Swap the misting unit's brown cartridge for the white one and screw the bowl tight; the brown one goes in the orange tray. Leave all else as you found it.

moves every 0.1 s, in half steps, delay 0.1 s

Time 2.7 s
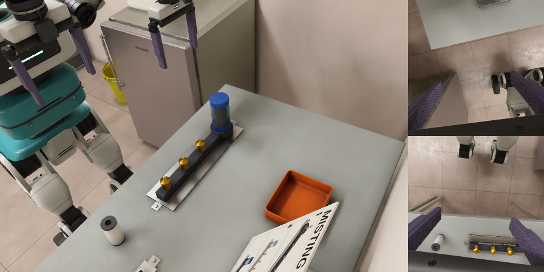C544 R412608407500600500565500576128e349555368 L469636476500600500435500424128e446568547

hold
B504500501
B514500503
B527500506
B540500510
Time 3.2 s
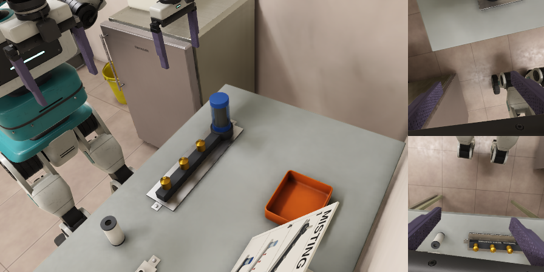C544 R414608405500600500564500577128e351555367 L472636474500600500436500423128e448568546

B550501512
B557501513
B560501514
B559501514
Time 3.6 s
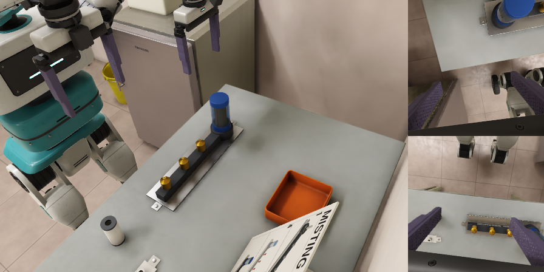C544 R435608394500600500561500579128e371555354 L490636465500600500439500421128e461568537

B556501513
B550500512
B540500510
B529500507
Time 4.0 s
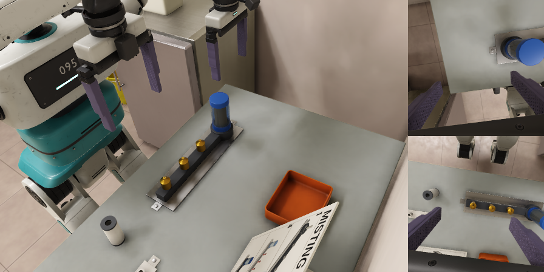C544 R457609382500600500558500581128e395555339 L509636455500600500442500418128e478568526

B516500504
hold
hold
R498502504501504498500 L496498498500510500500 B500500500
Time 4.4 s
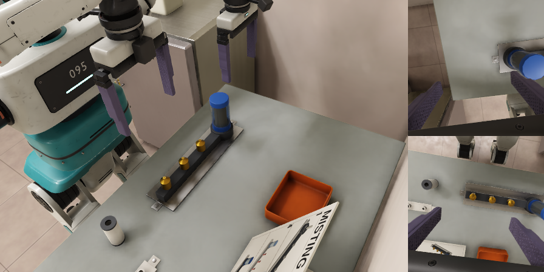C544 R462609379500600500557500582128e404555334 L514636453500600500443500418128e484568522

R502506501503508499460 L496500494500522500460
R506512502504516495460 L495502487500542500460
R503514508505522493460 L490500483500560500460
R503516510507526492500 L486500481500576500500
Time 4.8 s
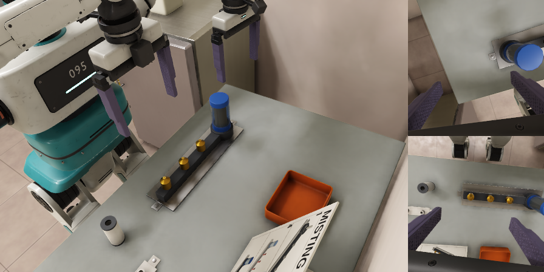C544 R463610380503600502564497576128e403555333 L512636451500600500425500434128e484568521

R506520507510530491500 L486500477500588500500
R506522507512532492460 L485500474500594500470
R504520510511532494470 L483500473500594500500
R506520511513532495500e483500489 L485500474498594499500
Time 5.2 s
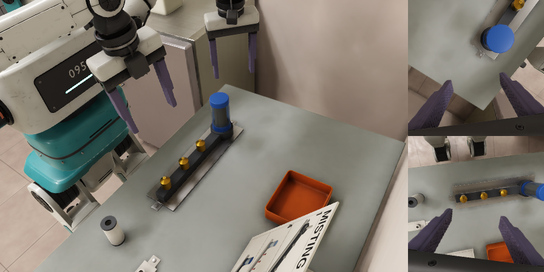C544 R464615382510599508580487559088e400556330 L509636446500600500400500496088e487567518

R507522509514532493500 L485500474498594499500
R504522510514532493500 L483500473500594500500
R504522510515532495500 L483500473500594500500
R506520511517530496500 L483500473500594500500e517506481
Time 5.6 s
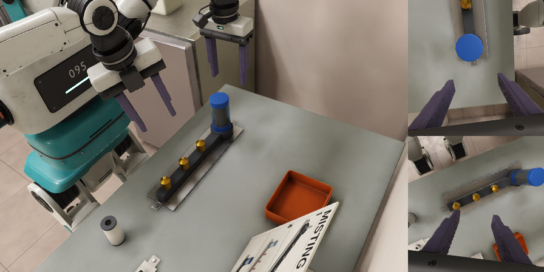C544 R465620384518597515591478535059e396557327 L505636440501600500423500563081e489567514

R504522510517530496500 L483500473500594500500
R505522509519530497500 L485500474500594500500
R504520510519530497500 L485500474500596500500
R504520510518530499500 L485500474500596500500
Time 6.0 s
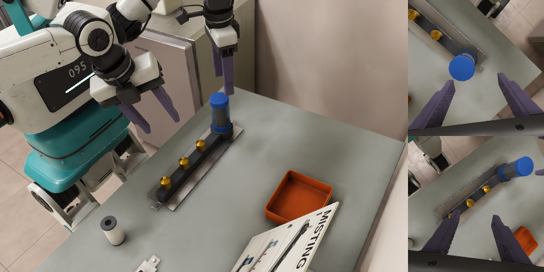C544 R466624387525594523596473510059e393559323 L502636434501600500485500599081e493568509

R506520511520530499500 L485500474499594502500
R506522511522530500500e485506489 L488500478499594502500e514510482
R505520509522528500500 L490502483500592500500e513514488
R505516509519524501500 L492502488500582500500e511510489
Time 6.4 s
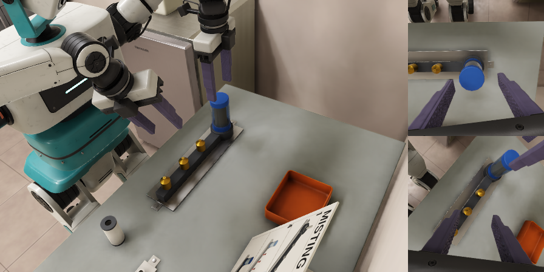C544 R468629389531590531595473483059e390560321 L499636429500600500555500584081e495568504

R503514508517520501500 L493500491500568500500e507508492
R502512505513514501500 L498500495500548500500
R501506503506508500500 L498500499500530500500
L500500500500514500500
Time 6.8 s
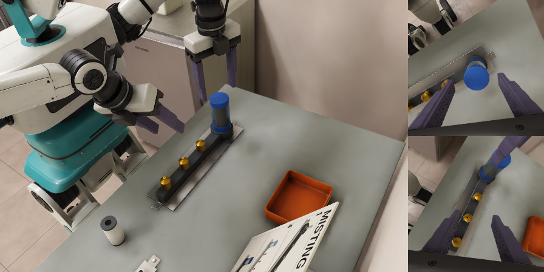C544 R468632390535586536592477467059e388562319 L498636427500600500586500551081e497570502

L500500500
R500500500500500500500
hold
L500502500
L500510500
L499522502500500500486
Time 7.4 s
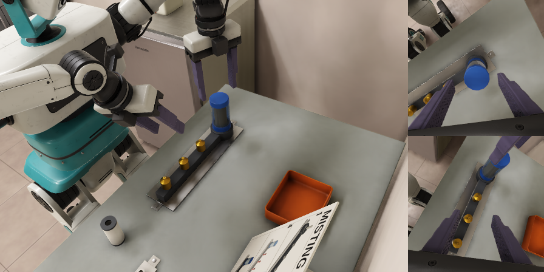C544 R468632390535586536591477466059e388562319 L498636427500600500588500547081e497570502

L499540502
L500552500
L502550501
L500542500
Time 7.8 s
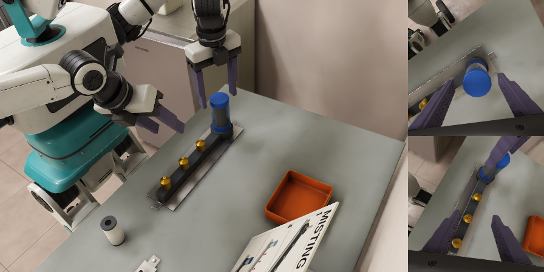C544 R468632391535586536591477466059e388562319 L497644427500600500588500547075e498573502

L500528500
L500516500
hold
hold
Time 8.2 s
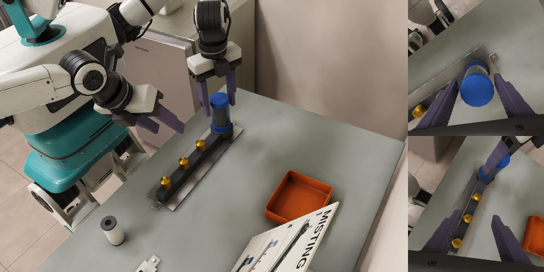C544 R468632390535586536591477466059e388562319 L498651427500600500588500547067e499575502

L500500500500500500460
L500500500500500500460
L500500500500500500460
hold
L498498499499500502460
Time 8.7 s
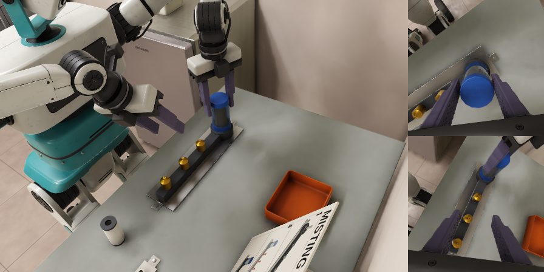C544 R468632391535586536591477466059e388562319 L498651427501600500588499547052e500575502

L498498499499500502490
L498498499500496500490
R499502502503502499500 L498498499499476502490
R498504504506506500500 L498498499499452502500
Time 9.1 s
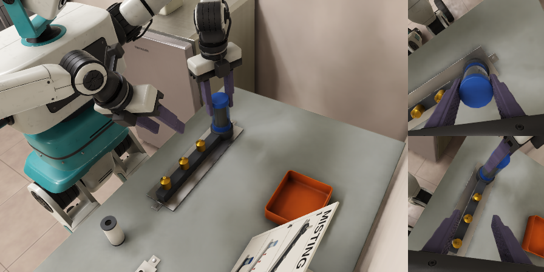C544 R469632391535586536591477466059e388562319 L498651427501600500586499550052e499575502

R500506504510510502500 L498498499497424501500e497496501
R503510508514514502500 L498498499497402501500
R503514508518518503500 L498498499498392499500
R503514508520520504500 L498498499498392499500
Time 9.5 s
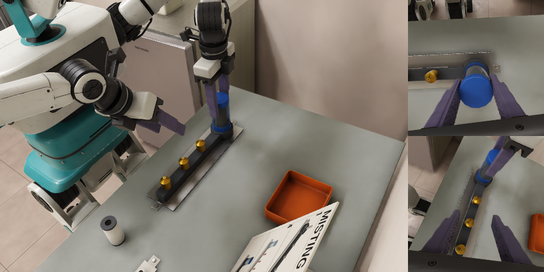C544 R469634392538583541588482456059e387563317 L498651427500600501541499591052e499573501

R504514510522520505500 L500498500498392499500e493490501
R503516510522520505500 L500498500498392499500
R503514508519518506500 L500498500498392499500
R501510507516514504500 L499498502498392499500
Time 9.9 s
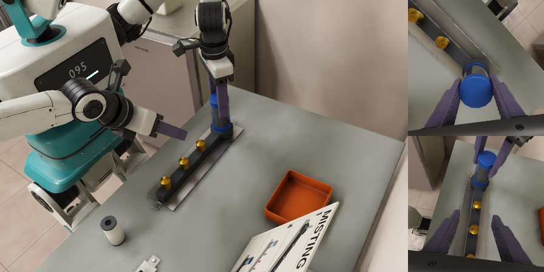C544 R470638394542577548580493441059e386566315 L498651427500600501460499592052e497569501

R502508505512510503500 L499498502499392497500
R501504503508506501500 L499498502499394497500e489482500
L499498502499394497500
L498498504499392497500
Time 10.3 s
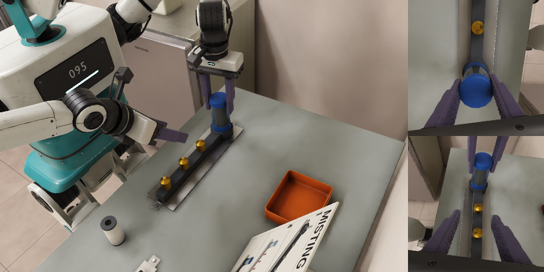C544 R470639395543574551576500435059e386568314 L498651427499600500406499533052e495565500

L498498504501392498500
L497498503501392498500e494490500
R499500502 L497498503501392498500e497496501
L497498503501392498500e499500502
